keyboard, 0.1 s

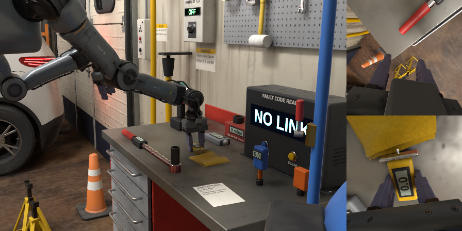R 94 474 1498, 7 100 4, -94 8 -34, 40. L -288 277 1668, 17 93 33, -41 37 -84, 50. Base. Camera 493, 0 22 98, 100 0 0

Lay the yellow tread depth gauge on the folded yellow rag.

R> d3 r11 s9 q1 x10
